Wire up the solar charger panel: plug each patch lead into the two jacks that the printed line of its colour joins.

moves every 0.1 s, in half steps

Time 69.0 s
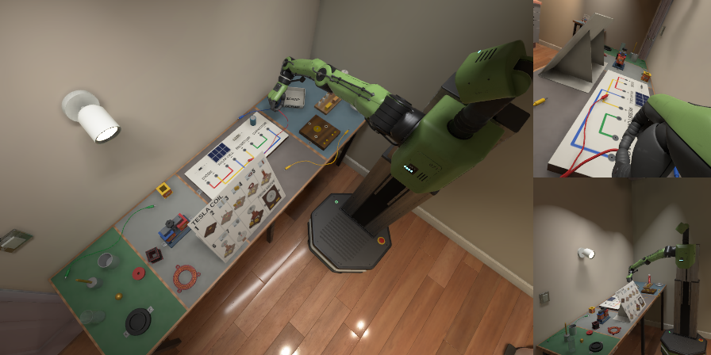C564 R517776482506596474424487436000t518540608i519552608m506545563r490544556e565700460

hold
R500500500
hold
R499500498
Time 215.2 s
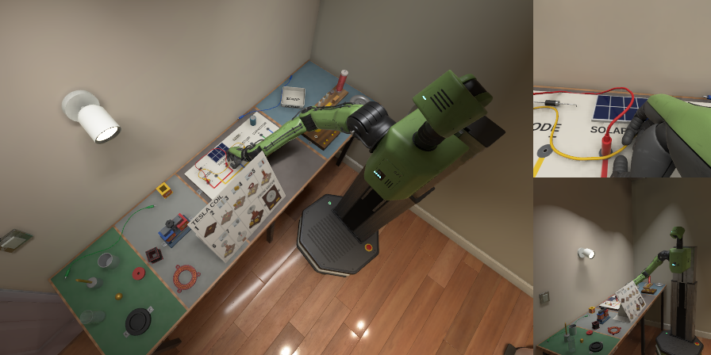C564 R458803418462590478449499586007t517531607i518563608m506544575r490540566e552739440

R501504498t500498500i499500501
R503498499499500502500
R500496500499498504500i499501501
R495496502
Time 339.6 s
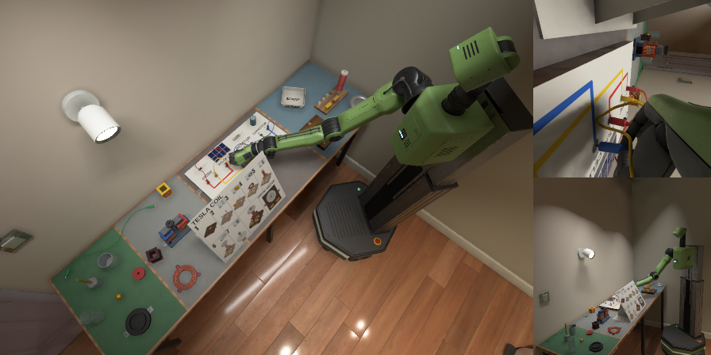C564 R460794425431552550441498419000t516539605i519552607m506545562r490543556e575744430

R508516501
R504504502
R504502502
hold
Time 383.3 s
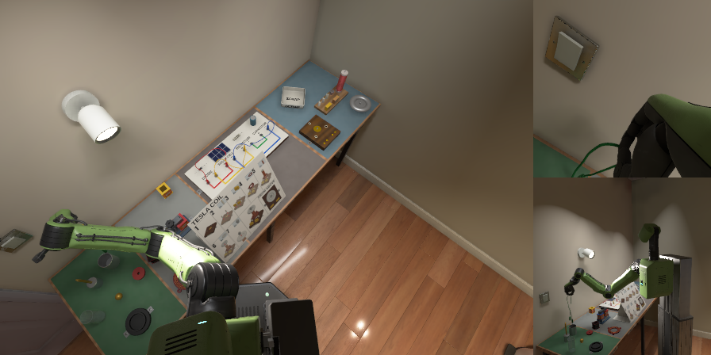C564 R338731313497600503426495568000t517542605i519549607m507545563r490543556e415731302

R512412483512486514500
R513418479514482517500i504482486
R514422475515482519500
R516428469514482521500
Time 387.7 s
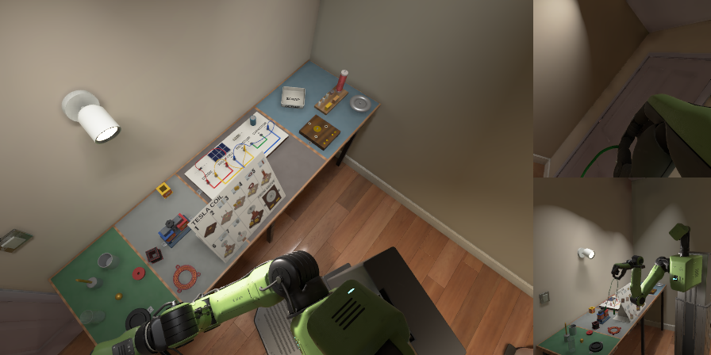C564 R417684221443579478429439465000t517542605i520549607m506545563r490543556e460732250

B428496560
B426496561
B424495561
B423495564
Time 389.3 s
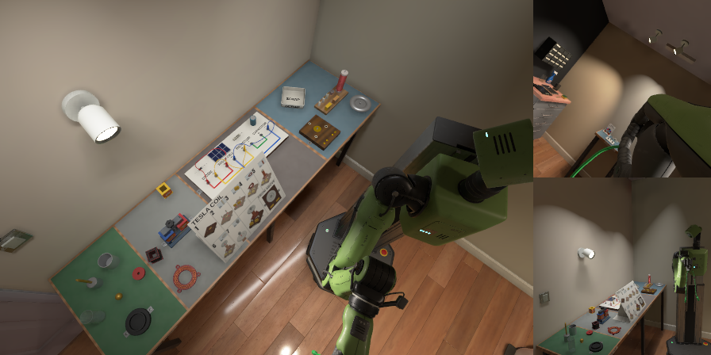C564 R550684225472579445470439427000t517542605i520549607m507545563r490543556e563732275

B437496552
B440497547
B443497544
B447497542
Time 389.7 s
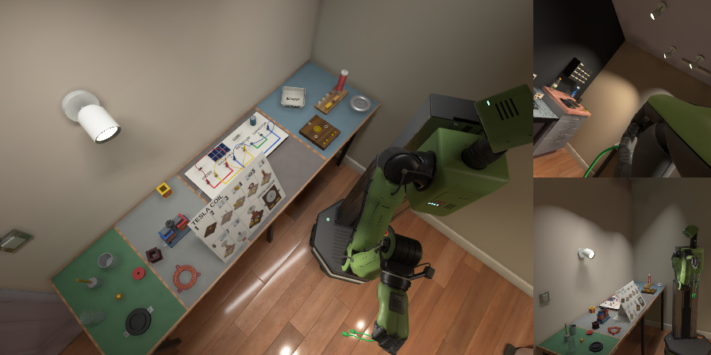C564 R574684237480579442481439423000t517542605i520549607m507545563r490543556e580732288

B450497539
B455498533
B459498529
B464499526
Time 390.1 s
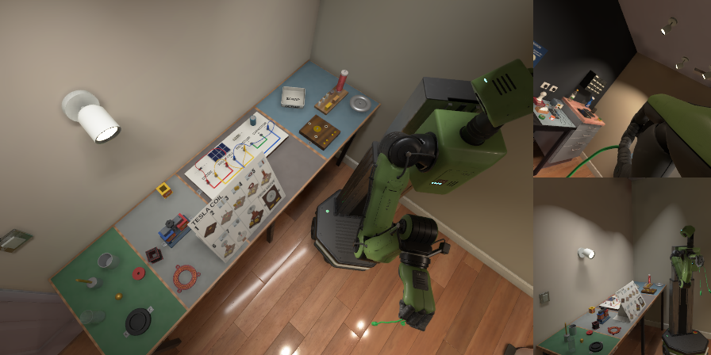C564 R591684248487579440489439422000t517542605i520549607m506545563r490543556e592732300

B468499522
B473499518
R498500500i504482485 B478499515
B483500510
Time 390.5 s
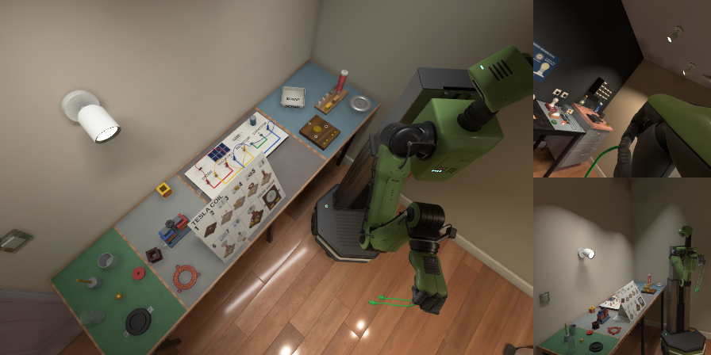C564 R599684255490579440494439421000t517542605i520549607m507545563r490543556e598732308

B488500507
B492500505
B497500502
B500500497
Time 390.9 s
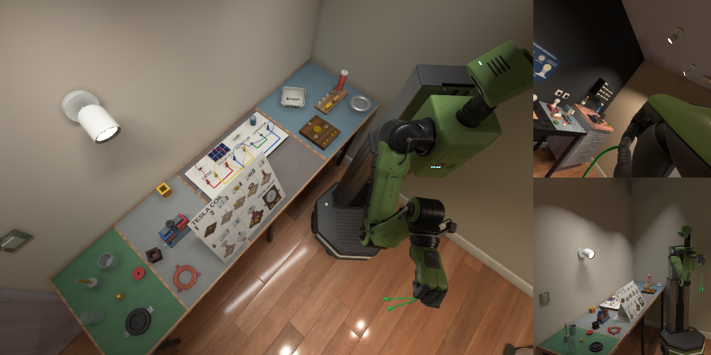C564 R600684258491579440494439421000t517542605i520549607m507545563r490543556e599732311

B501500490
B500500483
B500500474
B500500465
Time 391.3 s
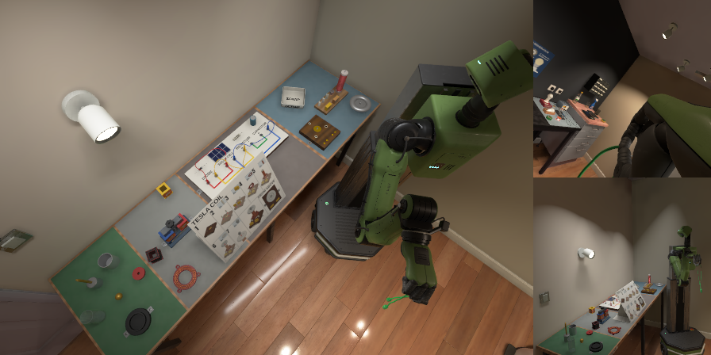C564 R592684261487579440490439421000t517542605i520549607m506545563r490543556e595732313

R498500502 B500500457
B500500451
R498500500500500500500 B500500445
B499500439
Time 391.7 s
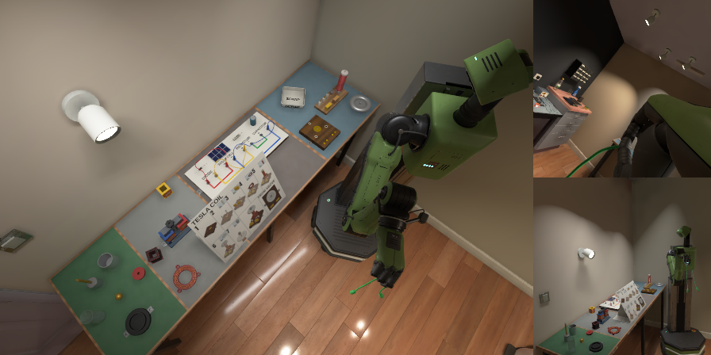C564 R574684271478579443478439424000t517542605i520549607m506545563r490543556e584732322

B499500433
B500500428
B500500424
R498500500 B500500421
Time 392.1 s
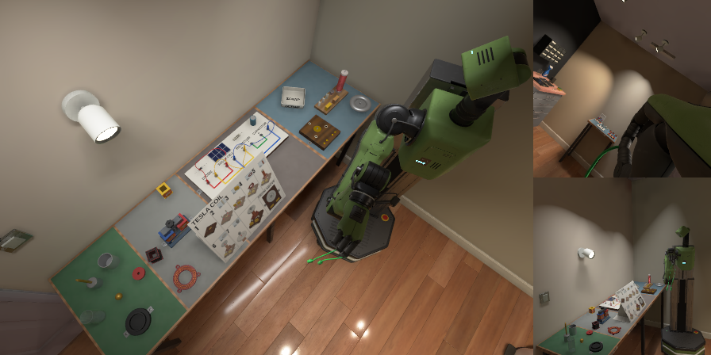C564 R553684287468579448465439429000t517542605i520549607m507545563r490543556e571732337

B499500418
R501498504500500500500 B500500415
B499500413
R500500500 B500500412
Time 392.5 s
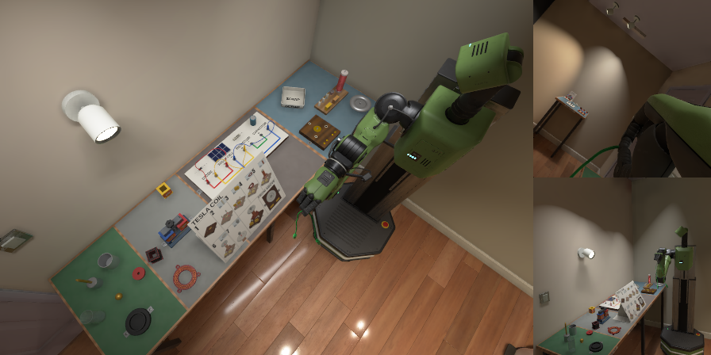C564 R528684318455579458447439441000t517542605i520549607m507545563r490543556e560732358

B499499411
B500499411
B499499413
B500499415
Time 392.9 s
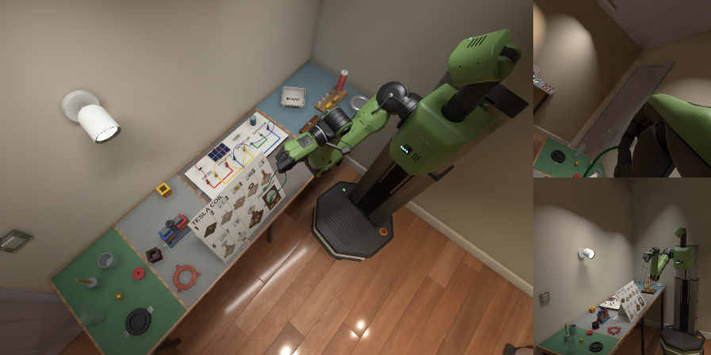C564 R513684351446579471434439457000t516542605i520549607m506545563r490543556e555732382

B499499418
B500499420
B499499424
B500499429
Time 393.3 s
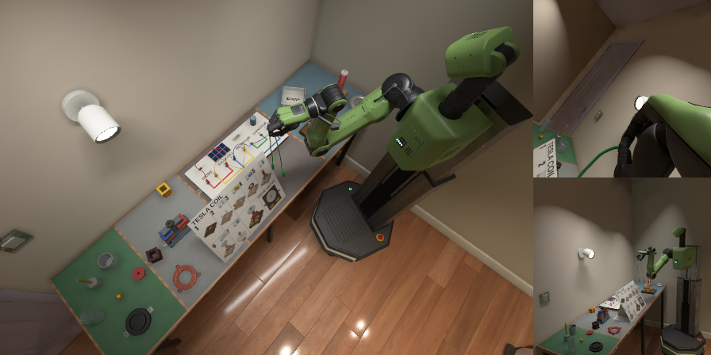C564 R507684383441579484426439473000t516542605i520549607m507545563r490543556e555732404

B499499435
B499499440
B499499445
B500499451
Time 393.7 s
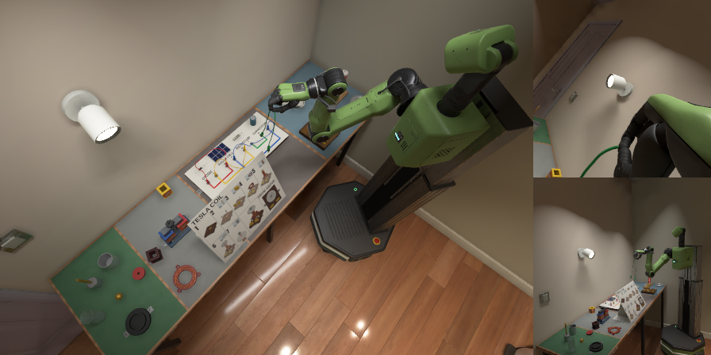C564 R508684405439579493422439484000t516542605i520549607m507545563r490543556e559732421

R501500498 B500499458
B499499466
B499499474
R501498498 B499499481
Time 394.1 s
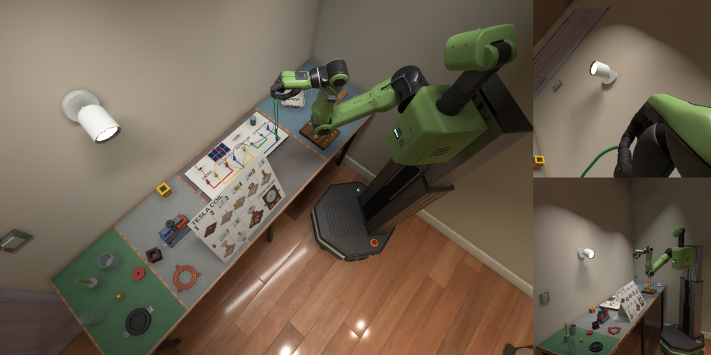C564 R510684420439579500421439493000t516542605i520549607m507545563r490543556e562732430

B500499488
hold
hold
hold
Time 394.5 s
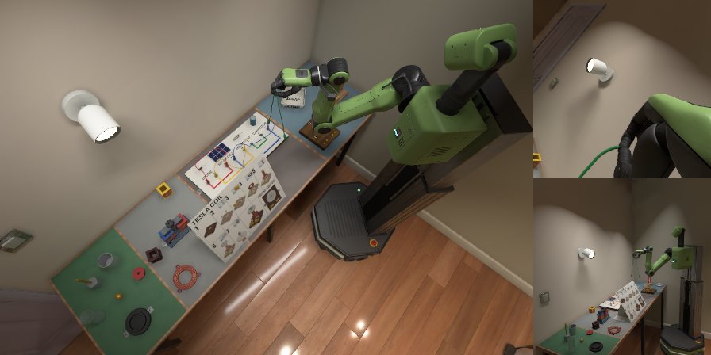C564 R510684422439579500421439494000t516542605i520549607m506545563r490543556e563732432

hold
hold
hold
hold
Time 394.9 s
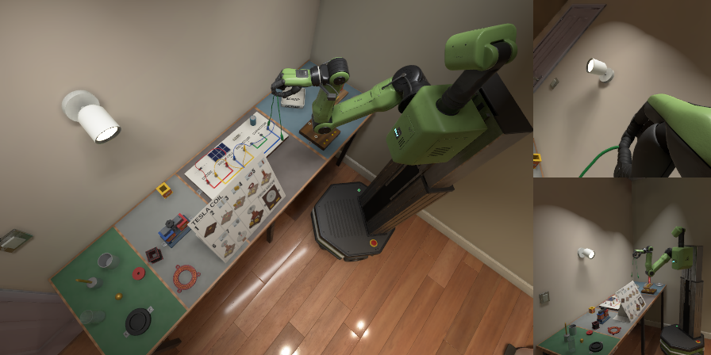C564 R510684422439579500421439494000t516542605i520549607m507545563r490543556e563732432

hold
hold
hold
hold
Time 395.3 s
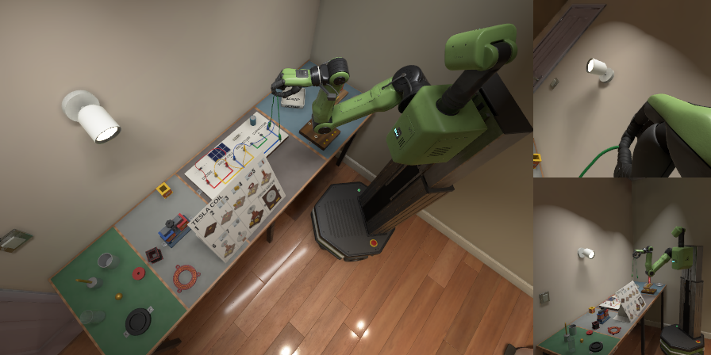C564 R510684422439579500421439494000t516542605i520549607m506545563r490543556e563732432

hold
hold
R504518495501498496500
R506536487503496491500
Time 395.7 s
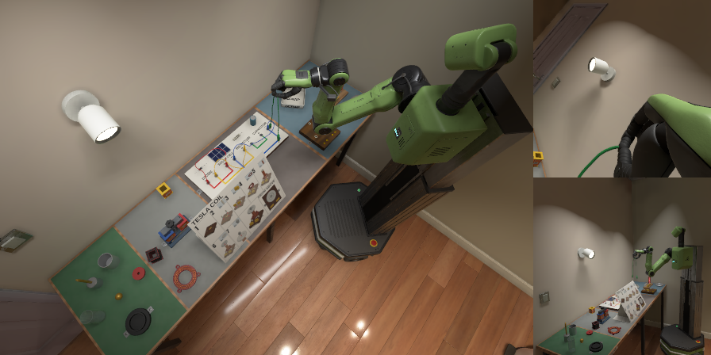C564 R511687422440580500420441493000t516542605i520549607m507545563r490543556e564733432

R510554482505494487500
R514562479505492485500
R518570479506490483500
R521574478506490483500
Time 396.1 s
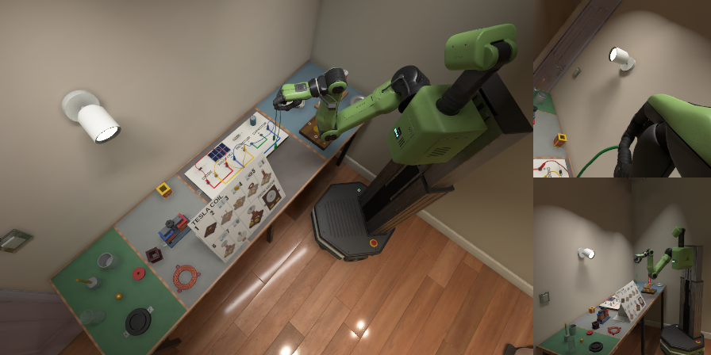C564 R514700418450586500414450486000t516542605i520549607m506545563r490543556e570740428

R522576478506490483500
R522576478505490480500
R522574478507488481500
R522574478507488479500
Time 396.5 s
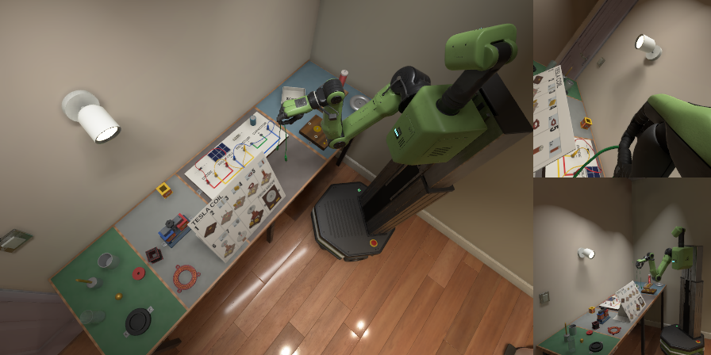C564 R519716413461592501410462477000t516542605i520549607m506545563r490543556e580748424

R522576478507488479500
R522576480507488479500
R521576482509486480500
R519576488510488478500
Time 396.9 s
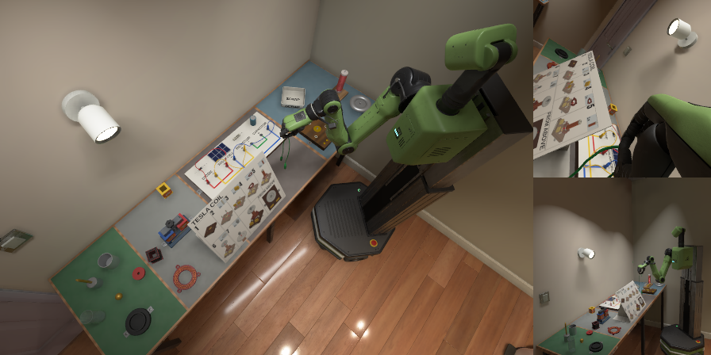C564 R524732410475597504408478467000t516542605i520549607m507545563r490543556e590753420

R518578496510490476500
R518578504512492477500
R519576517512494477500
R522572527512498479500
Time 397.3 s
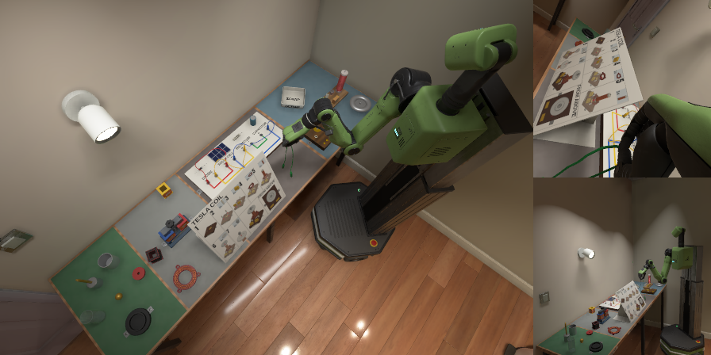C564 R529748412491599511408496461000t516542605i520549607m507545563r490543556e598757421

R528568535511504481500
R529564540510508484500
R530560542508512490500
R528556541505516493500
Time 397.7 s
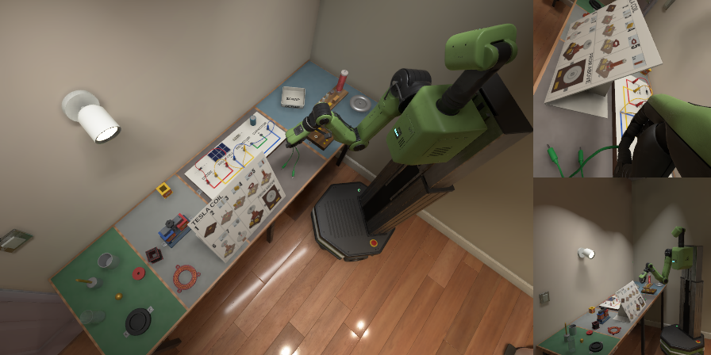C564 R535762420502598517406508467000t516542605i520549607m506545563r490543556e607760429

R526550541501520498500
R523544538499522502500
R524542536497522503500
R524542534497522503500
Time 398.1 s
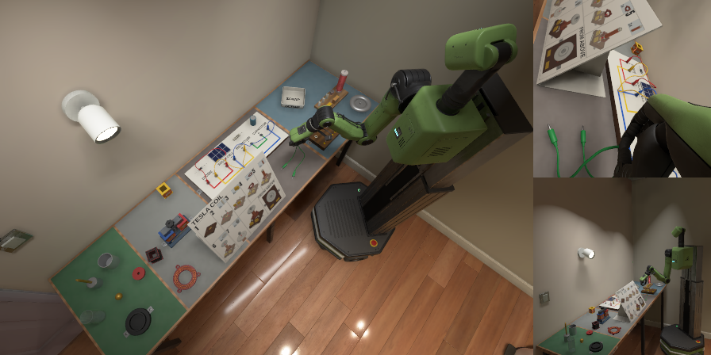C564 R540771428504599515402507482000t516542605i520549607m506545563r490543556e618762438

R524542534497522503500
R524542536496520505500
R522542535496520505500
R522542535494520504500
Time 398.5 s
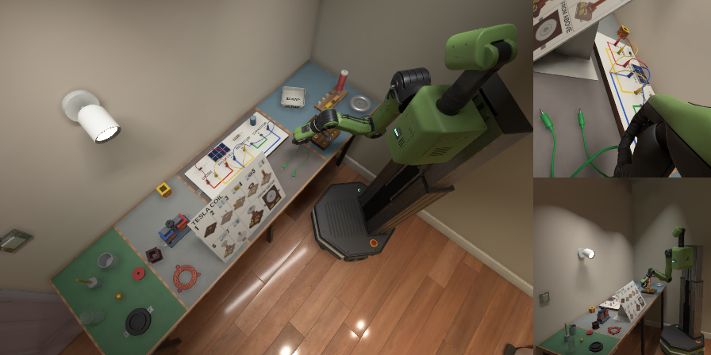C564 R545780435503599512400504497000t516542605i520549607m506545563r490543556e630762447

R522542533494520506500
R524542534493518508500
R525544536493518508500
R523544538492518506500
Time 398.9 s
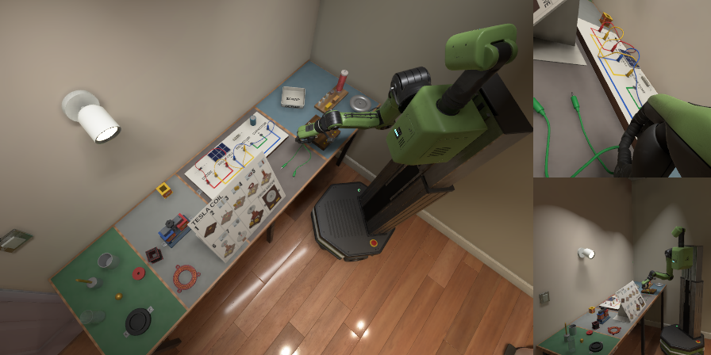C564 R550789442500600506401499510000t516542605i520549607m507545563r490543556e642758457

R522542535492516506500
R521536531492512506500
R519530526494510506500
R514524522494508504500
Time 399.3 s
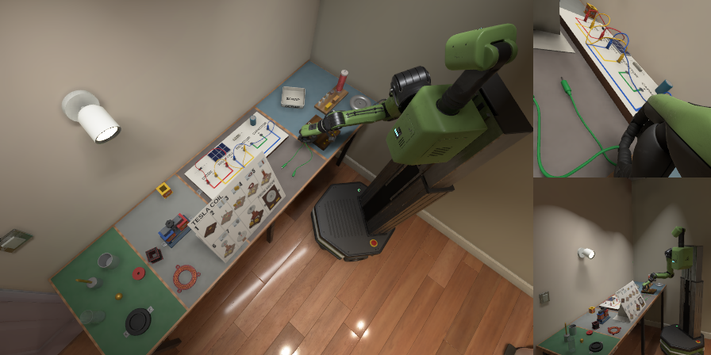C564 R554796447496600501402496519000t516542605i520549607m506545563r490543556e649753466

R506514513
hold
hold
hold
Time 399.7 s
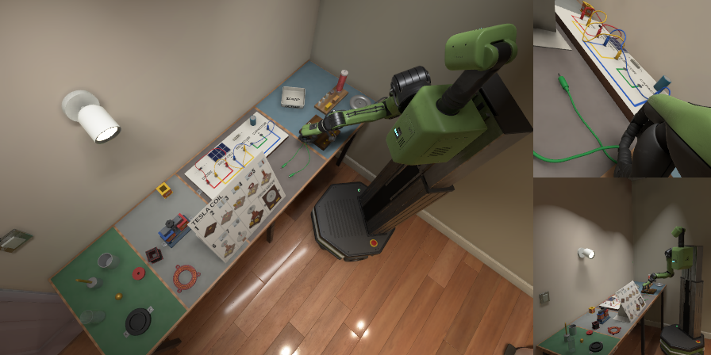C564 R554797448496600500402496520000t516542605i520549607m507545563r490543556e651752468

hold
hold
hold
hold
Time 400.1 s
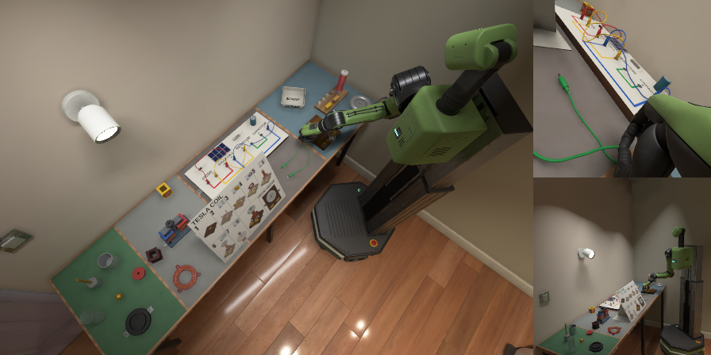C564 R554797448496600500402496520000t516542605i520549607m507545563r490543556e651752468

R501498498
R499506497
R494522498
R491534497498498499500
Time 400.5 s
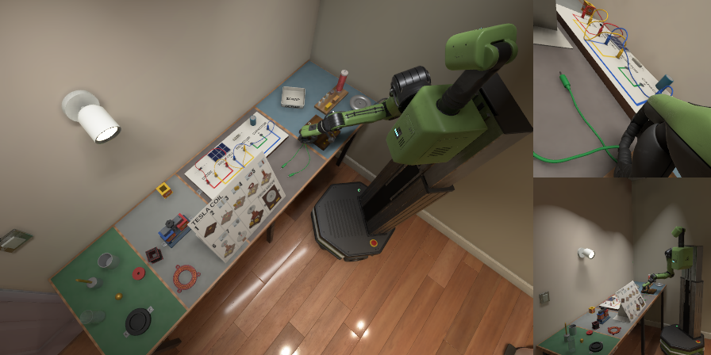C564 R554800448496600500402496520000t516542605i520549607m507545563r490543556e650753467

R491536497
R495528496
R498514499
hold
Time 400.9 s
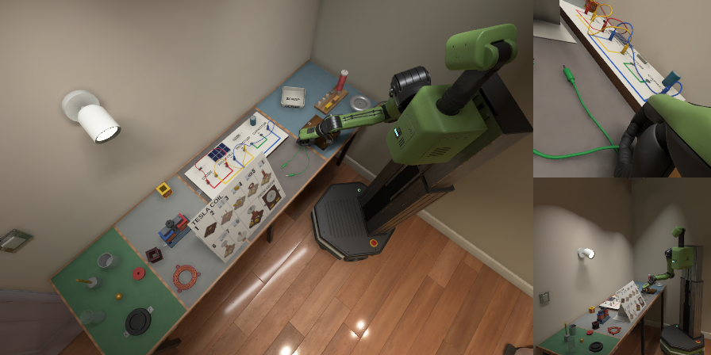C564 R553804448496600499402496519000t516542605i520549607m506545563r490543556e650754464

hold
hold
Rt504516489i504485487m500500501
Rt502505496i501497495m500498503r500499504
Rt501491501i498512499m500497507r500499505
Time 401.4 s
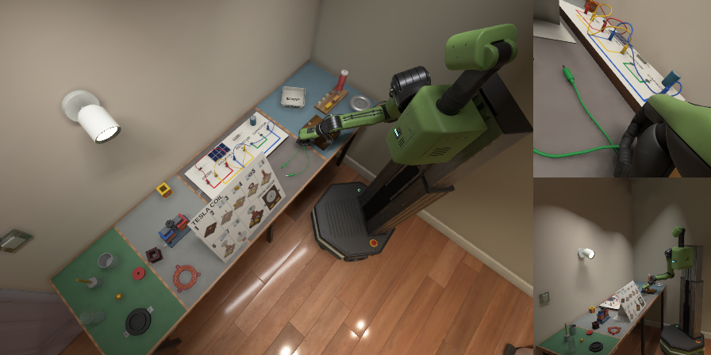C564 R553804448496600499402496519000t516542605i520550607m507544564r490543557e650754464

Rt501487502i498517501m500499509r500497507
Rt501483504i497517501m500501507r500498507
Rt501487503i499508501
Rt500496500i500502500m500501502
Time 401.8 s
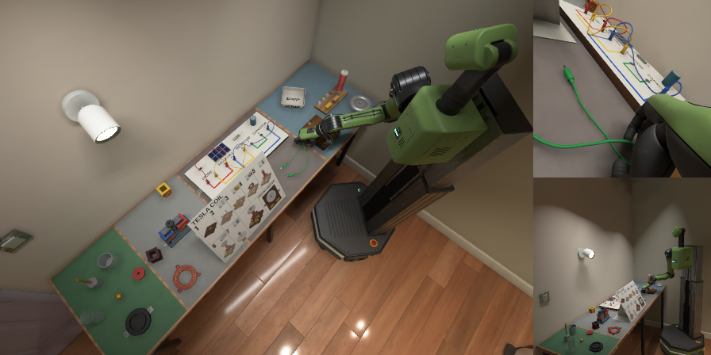C564 R553804448496600499402496519016t517525608i517568607m507543573r490540566e650754464

Rt500501499i500499500
hold
Rt500502499
hold
hold
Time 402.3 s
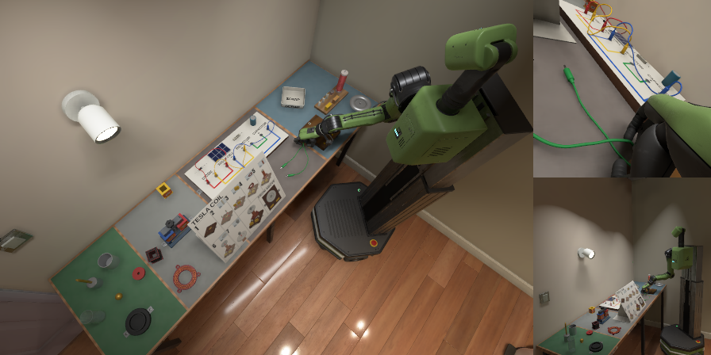C564 R553804448496600499402496519014t518527606i517568607m507544574r490540566e650754464

R483492500
R465482503502502501500
R451460502504504501500
R447444494501506503500
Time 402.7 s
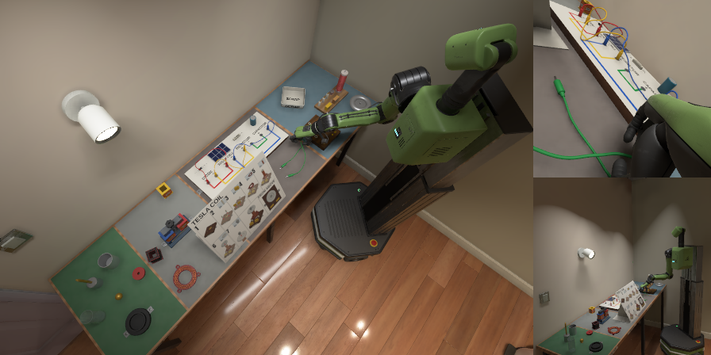C564 R545799448495600501402495521014t518527606i517567607m507544574r490540566e644756464

R449446476491510507500
R457464460482514511500
R468490451473516512500
R477512450469518510500
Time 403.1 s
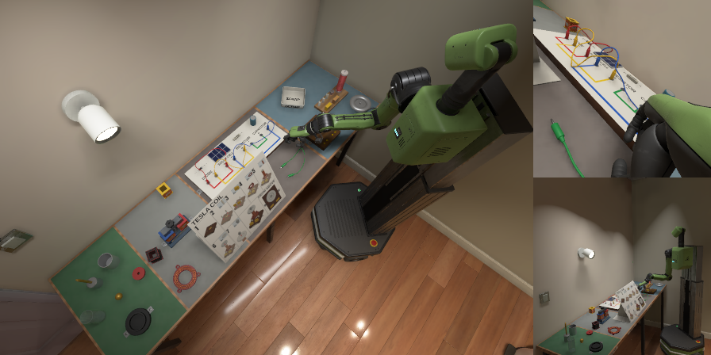C564 R537793439488598487405492532014t518527606i517568607m507544574r490540566e637759457

R483522452466518512500
R485522452466518512500
R488522456467518510500
R489522458470518507500
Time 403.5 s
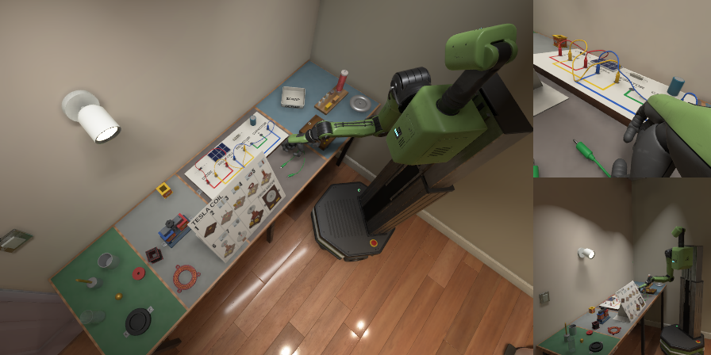C564 R533798429478592467411495546014t518527606i517568607m507544574r490540566e639761449

R493520466475514504500
R495516473482512504500
R497510484489506502500
hold
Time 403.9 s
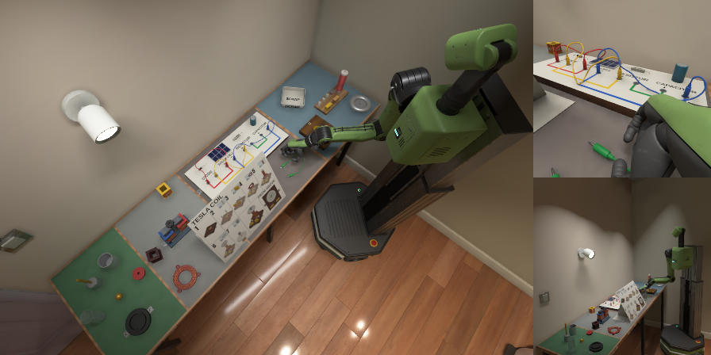C564 R532801424474587458414499552014t518527606i517567607m507544574r490540566e640762444

hold
hold
R492506493
R484514486
R479518482498498499500
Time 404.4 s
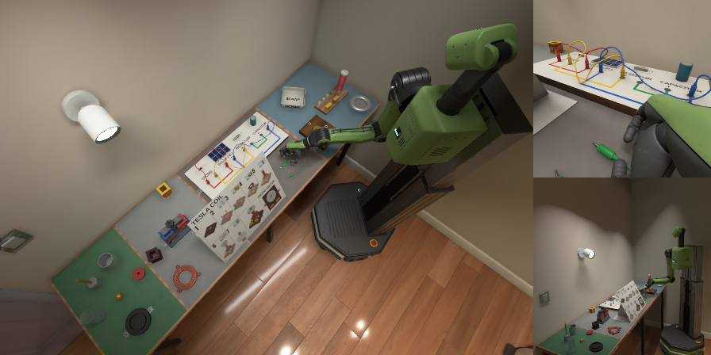C564 R530802422474587458414499551014t518527606i517568607m507544574r490540566e638762442

R479520480498498499500
R483518483
R488518487
R491516490
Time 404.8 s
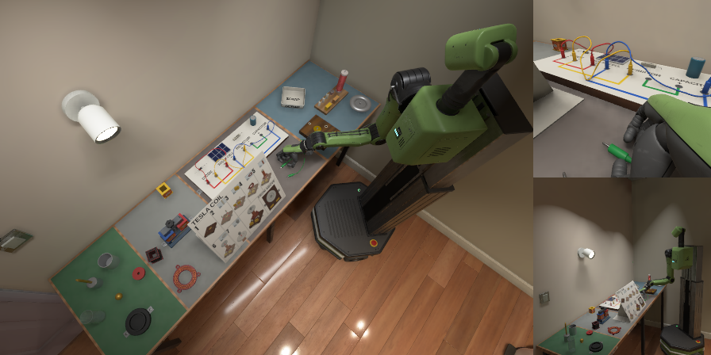C564 R527806419475586457414500550014t517527606i517568607m507544574r490540566e634763439

R494516494500500500500
R497512497500500500500
R499510497
hold
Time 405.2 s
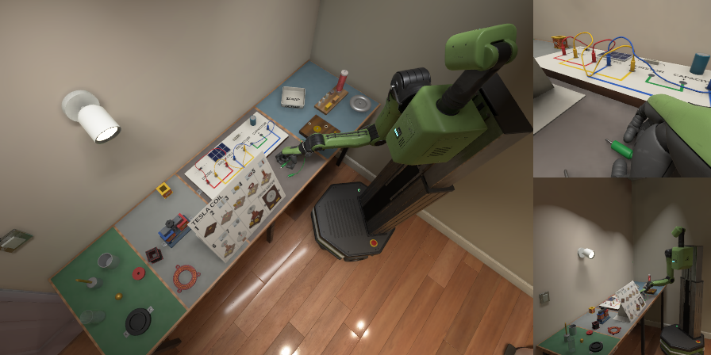C564 R526809418475586456413500550014t518527606i517567607m507544574r490540566e633763438

hold
R500500500500500500500
hold
hold
R500502500
hold
hold
Rt500504500i501495500
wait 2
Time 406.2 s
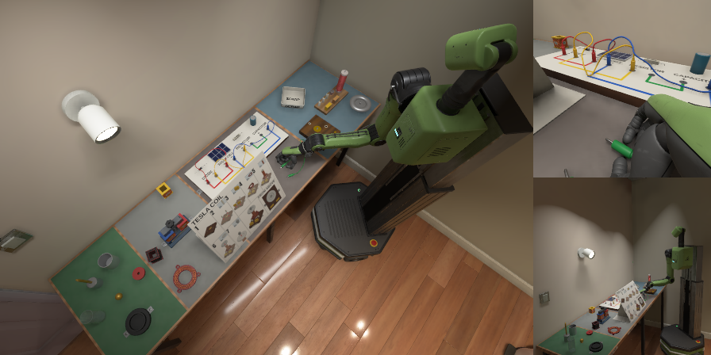C564 R526809418475586456413500550009t518529606i518564607m507544574r490540566e633763437

Ri500495500
Rt499502500
Ri500496500
Rt500503500i501495500
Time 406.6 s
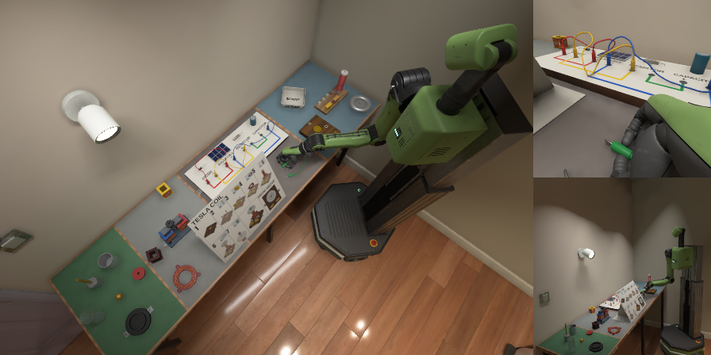C564 R526809418475586456413500550005t518532606i518559608m507544574r490540566e633763437

Rt500504500
Rt500501500i500500501
Rt501507497i501494496m500500499r500500498
Rt501514492i502487491m500500497r500500497
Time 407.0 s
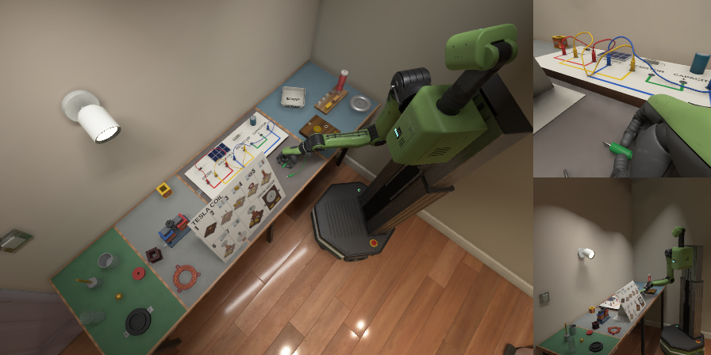C564 R526809418475586456413500550002t518534606i519557608m507544574r490540566e633763437

Rt502516491i503485490r500500497
Rt501510495i501489493m500500497r500500497
Rt501506497i499493495m500500497r500500497
Rm500500497r500500497
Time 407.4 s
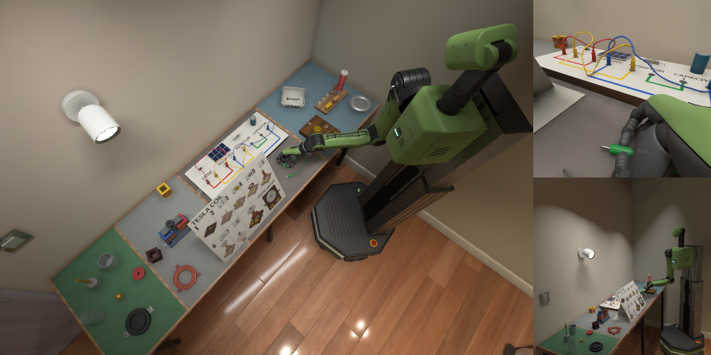C564 R526809418475586456413500550000t517535605i520556607m507544570r490540562e633763437

Ri500493496m500500497r500500497
Rm500500497r500501497
R498494499
R498480499m500500497r500501498
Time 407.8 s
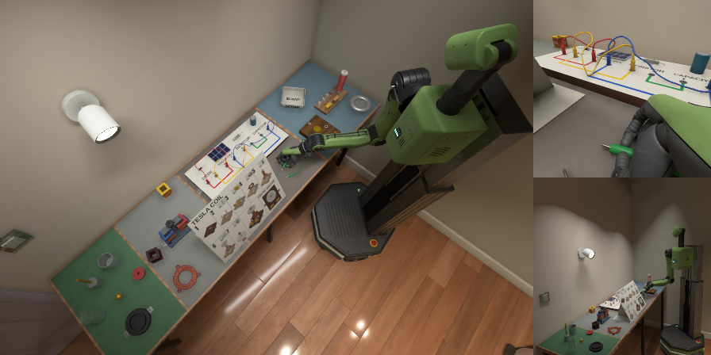C564 R526809418475586456413500550000t517535605i519556607m507544566r490541558e633763437

R495464502505496504500t502507497i502491495m500500497r500501498
R491454507513490506500
R486454510518486508500t502508497m500501498r500501499
R478460514523482512500
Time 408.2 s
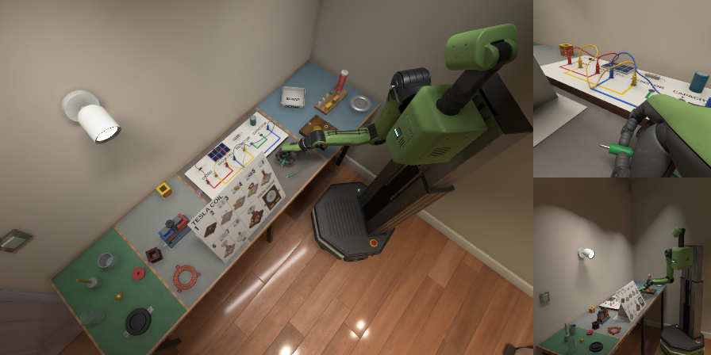C564 R524800420474588461411493544000t517535605i521556607m507544563r490542556e632763439

R476468515527478514500
R475472517529478514500
R475474517529478514500
R474476519531478513500
